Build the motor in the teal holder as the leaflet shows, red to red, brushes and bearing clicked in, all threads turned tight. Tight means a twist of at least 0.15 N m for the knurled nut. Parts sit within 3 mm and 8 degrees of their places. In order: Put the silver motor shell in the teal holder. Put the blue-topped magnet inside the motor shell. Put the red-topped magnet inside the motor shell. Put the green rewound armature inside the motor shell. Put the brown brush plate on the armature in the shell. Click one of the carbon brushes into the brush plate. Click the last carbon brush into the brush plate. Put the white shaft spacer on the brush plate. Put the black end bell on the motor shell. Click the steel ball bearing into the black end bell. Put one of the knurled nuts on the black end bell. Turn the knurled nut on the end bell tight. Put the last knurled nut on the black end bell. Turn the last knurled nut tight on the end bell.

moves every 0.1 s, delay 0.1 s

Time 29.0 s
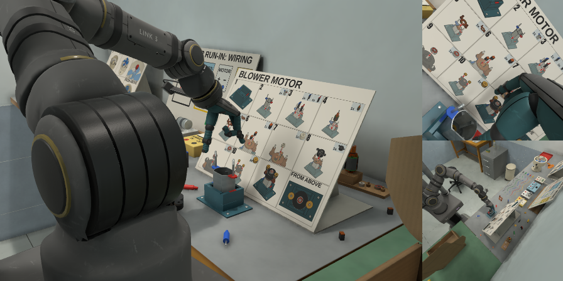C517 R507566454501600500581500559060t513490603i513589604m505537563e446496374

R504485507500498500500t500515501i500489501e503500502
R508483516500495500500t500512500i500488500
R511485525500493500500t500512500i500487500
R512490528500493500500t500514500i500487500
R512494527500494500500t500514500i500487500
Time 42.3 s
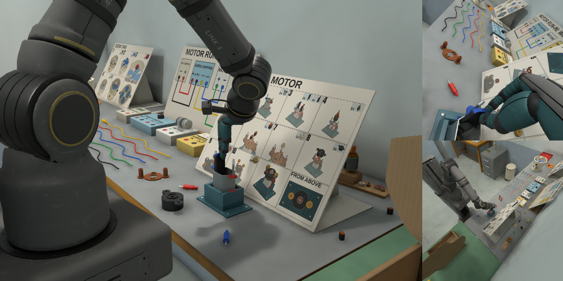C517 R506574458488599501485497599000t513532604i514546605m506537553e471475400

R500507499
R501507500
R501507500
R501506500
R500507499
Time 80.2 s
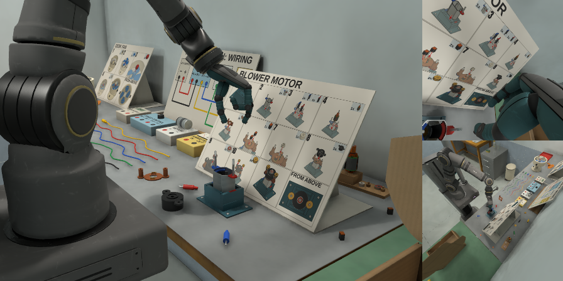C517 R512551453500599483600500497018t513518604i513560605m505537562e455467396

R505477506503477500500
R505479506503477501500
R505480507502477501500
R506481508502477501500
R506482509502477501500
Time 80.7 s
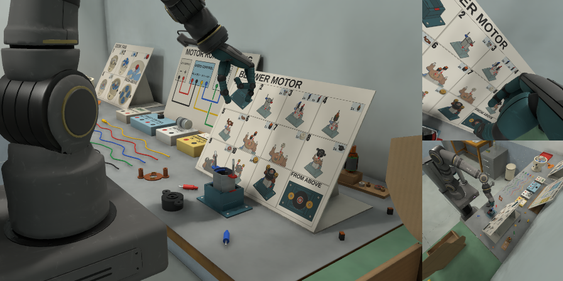C517 R514541456504599488595500531018t513518604i513560605m505537562e453464387

R507482509502477501500
R508482510502477501500
R508483510502477501500
R508485511501477501500
R508487511501477501500
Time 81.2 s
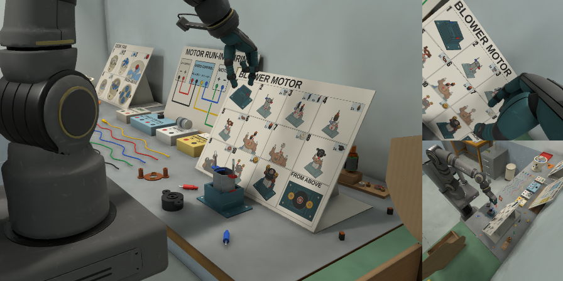C517 R516533460506600492579500562018t513518604i513561605m505537562e452464383

R508489510501477502500
R507490510502477502500
R507491509502477501500
R506492508501476501500
R506494508501476501500
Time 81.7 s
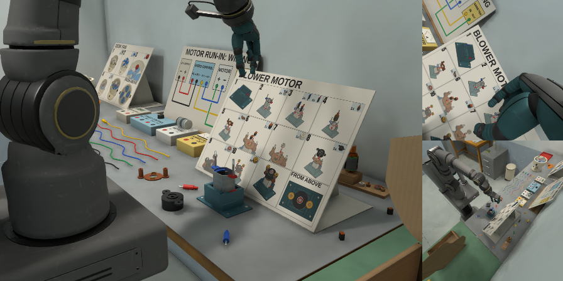C517 R519528465506600496553500585018t513518604i513561605m505537562e455464385

R506495508501476501500
R506495507501477501500
R505496507500477502500
R505496507501477502500
R506496507501476502500
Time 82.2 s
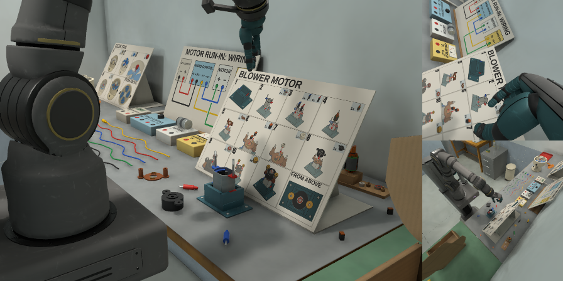C517 R522526468505600499521500598018t513518604i513561605m505537562e460466390

R506496507501476501500
R506497507500477501500
R505498507500477501500
R505498507500477502500
R506498506500477502500
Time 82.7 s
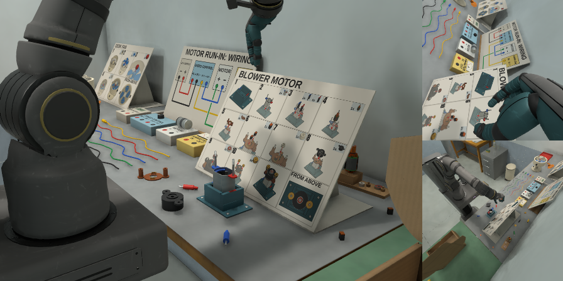C517 R523524472503600500486500599018t513518604i513561605m505537562e469470396

R506498507500477502500
R505499507499477501500
R505499507499477501500
R505499507499478501500
R504499504500484501500
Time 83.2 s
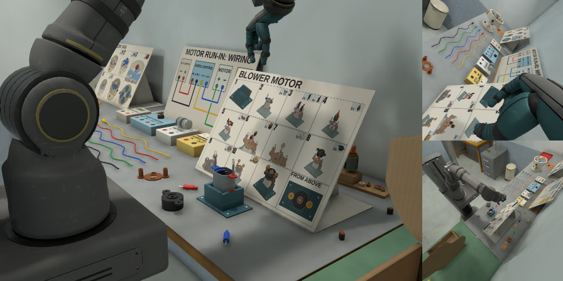C517 R526524475501600500452501588018t513518604i513561605m505537562e480479404

hold
R501500500
hold
hold
hold
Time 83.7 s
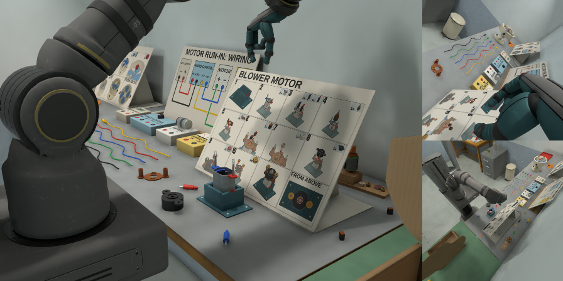C517 R526524476500600500441500580018t513518604i513561605m505537562e485484407

B505497500
B515491500
B527484500
B538478500
B546473501
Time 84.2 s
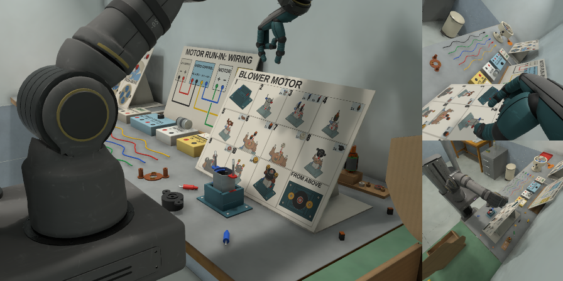C517 R535524477501600500441500580018t513518604i513561605m505537562e492484408

B551470501
B554468500
B554468500
B551470501
B546474501
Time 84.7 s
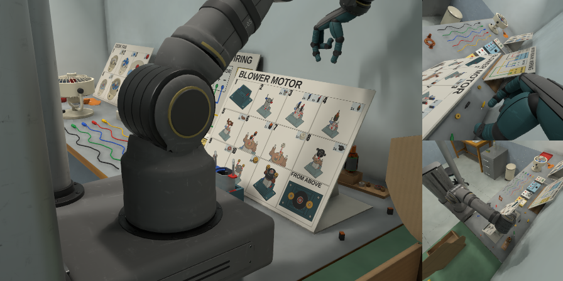C517 R568524480500600500441500580018t513518604i513561605m505537562e522484411

B538478500
B527484500
B515491500
hold
hold
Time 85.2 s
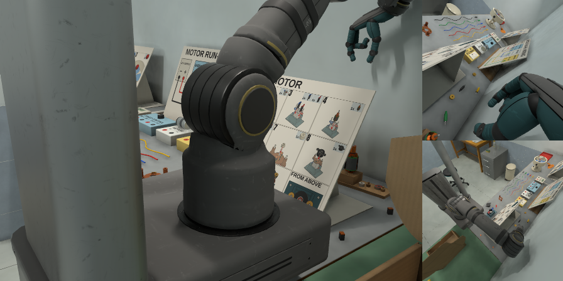C517 R585524482500600500440500580018t513518604i513561605m505537562e543484413

hold
hold
hold
hold
R500510499
R501522499
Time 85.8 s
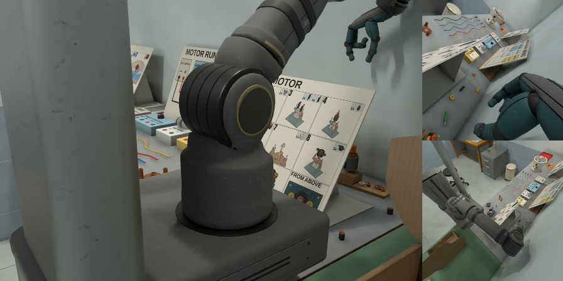C517 R584524482500600500440500580018t513518604i513561605m505537562e543484413

R502536499
R502544499
R502549499
R502550499
R502550498
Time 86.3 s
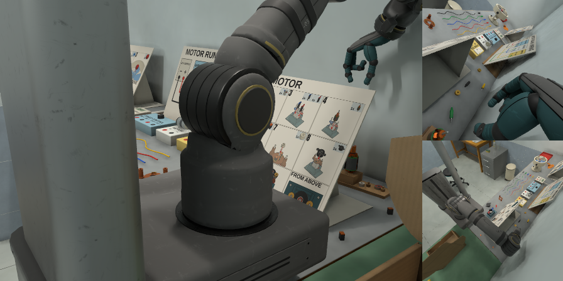C517 R585539482500600500440500580018t513518604i513561605m505537562e543485413

R502549498
R502545498
R502539499500501500500
R501531499
R501523499
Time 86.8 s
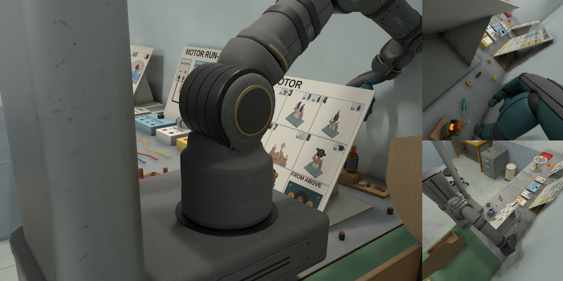C517 R586559482500600500441500580018t513518604i513561605m505537562e547489414

R500514499
hold
hold
hold
hold
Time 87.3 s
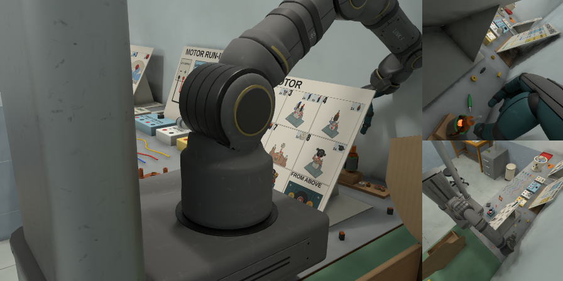C517 R586566482500600500441500581018t513518604i513561605m505537562e548491415

R501505500t500501500
R501512500t501505500i501495500m500500499
R501517500t500501500i500499500m500501500
R500519500t500503500i500497500m500501500
R500519500t500509498i501491498m500500498
R500519500t500501500i500499500m500499500
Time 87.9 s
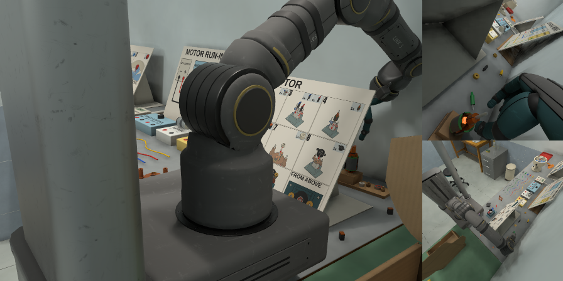C517 R586571482500600500441500581015t513520604i513558605m505537562e549493416

R501516500t500498501i500502501
R501513499i499505501
R500507499
hold
hold
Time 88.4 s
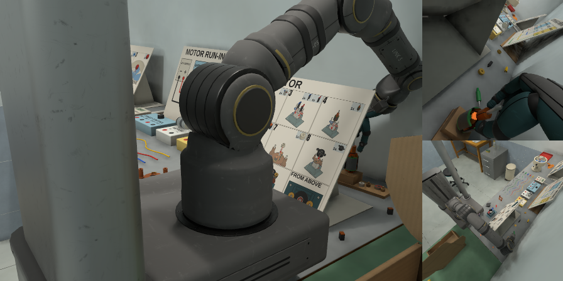C517 R586577482500600500441500581013t513521605i513558605m505536562e551496417

hold
Rt500504500i500498500
Rt500506500i500495500
Rt500506500
Rt500505500i500495500
Rt500505500i501495500
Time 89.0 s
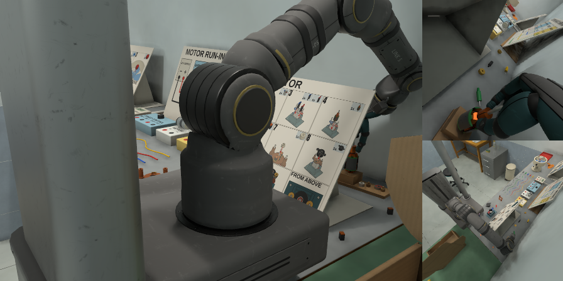C517 R586577482500600500441500581007t513526605i513555605m505536562e551496417

Rt500505500i501495500
Rt500503499i500497499
Rt500509497i501491497m500500499
Rt501515494i502486494m500500497
Rt502517493i503485494
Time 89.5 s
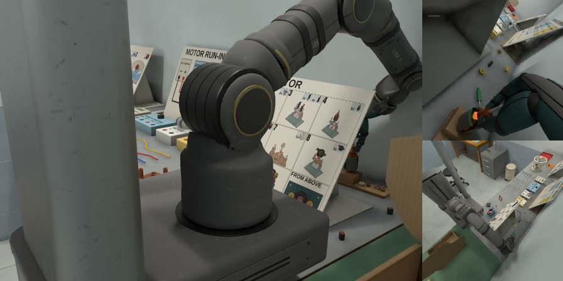C517 R586577482500600500441500581003t513528605i513551605m505536561e551496417

Rt502517494i503484494m500500497
Rm500500497
hold
Rm500500497
hold
R501494500
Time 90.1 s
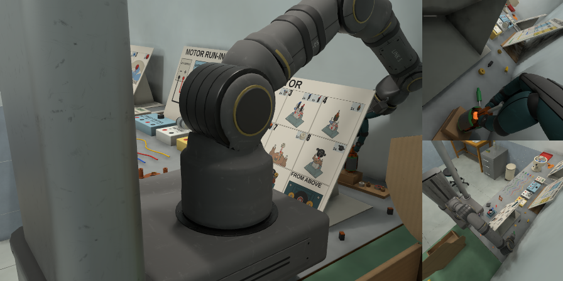C517 R586578482500600500441500581002t513529604i514551605m505536556e551496417

R501488500m500500498
R500481500
R500477499e493491500
R500477499m500501499
R500480499
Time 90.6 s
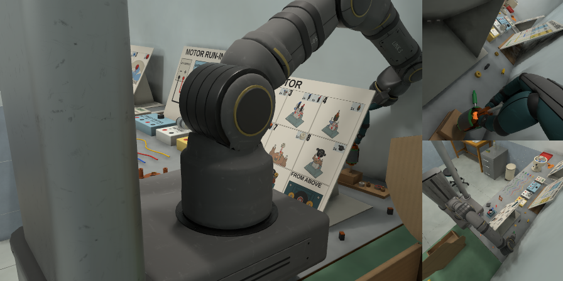C517 R586572482500600500441500581002t513529604i514551605m505536554e549494416

R500487499500499500500
R500493499
hold
hold
hold
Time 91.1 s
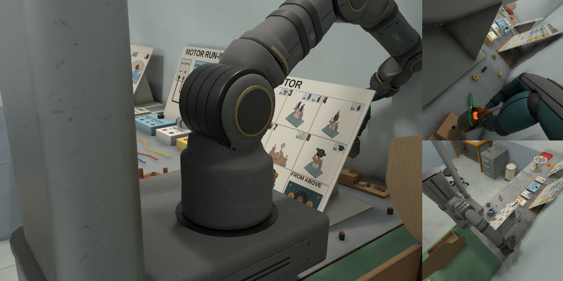C517 R586567482500600500440500580002t513529604i514551605m505537553e548492416

R501487500
R501473499
R501457499
R500447499
R499441498
R498440497500502501500
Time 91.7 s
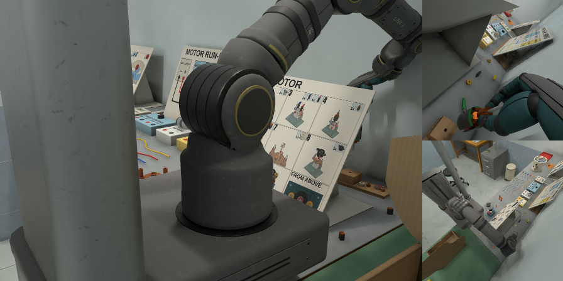C517 R586555482500600500440500580002t513529604i514551605m505537553e546488414

R497448496500509501500
R497457496500516501500
R497463496500521500500
R497464496500523500500
R496463495500524500500
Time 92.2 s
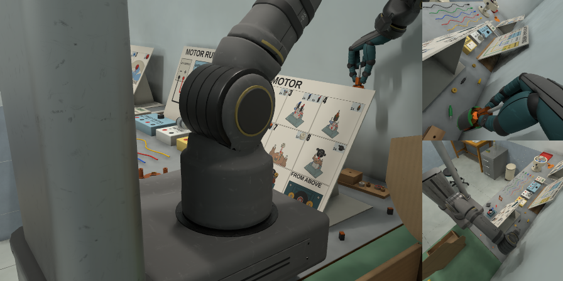C517 R585534481500600500453500588002t513529604i514551605m505537553e540480410

R495462495500524501500
R495462495500524500500t503516494
R495463495500524500500
R495465494500523500500
R494469493500523500500
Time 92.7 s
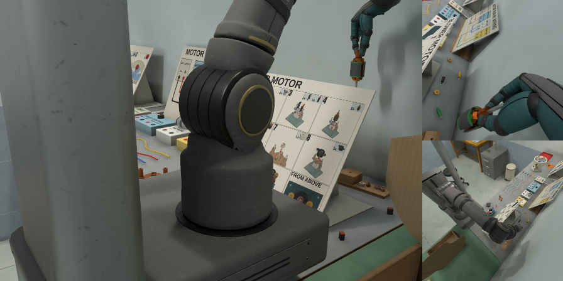C517 R583518479500600500488500599002t514529604i514551605m505537553e529471403

R493475492500523500500
R492480491501524500500
R491485491501524500500
R491489490501524500500
R490492489500523500500
